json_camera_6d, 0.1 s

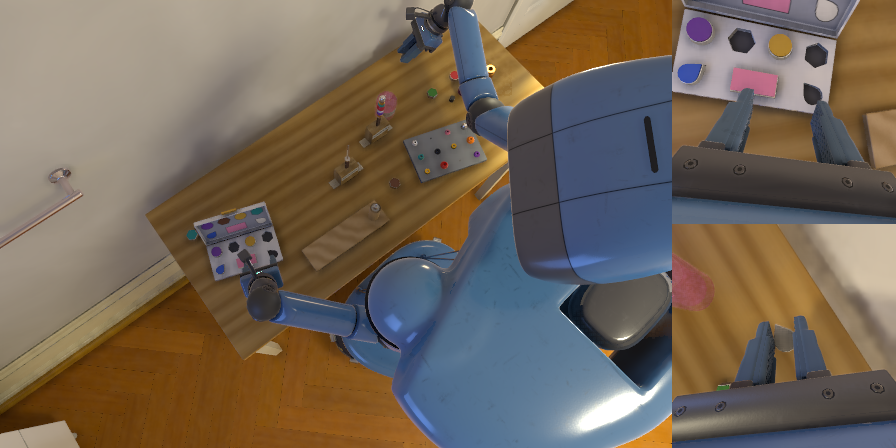R 204 -503 1426, -52 35 78, -24 -93 27, 22. L -199 108 1266, -18 -30 94, 95 -29 9, 60. Base. Camera 2089, 1 -28 -96
{"right": {"position": [0.204, -0.503, 1.426], "rotation": [-0.822, 0.046, -0.568, -0.237, -0.934, 0.268], "gripper": 0.022}, "left": {"position": [-0.199, 0.108, 1.266], "rotation": [-0.247, -0.909, -0.335, 0.952, -0.292, 0.092], "gripper": 0.060}, "base": [0.000, 0.000, 0.000]}

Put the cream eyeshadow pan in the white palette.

{"right": {"position": [0.206, -0.488, 1.399], "rotation": [-0.836, -0.190, -0.514, 0.049, -0.960, 0.275], "gripper": 0.012}, "left": {"position": [-0.199, 0.109, 1.265], "rotation": [-0.247, -0.909, -0.335, 0.952, -0.292, 0.092], "gripper": 0.060}, "base": [0.000, 0.000, 0.000]}
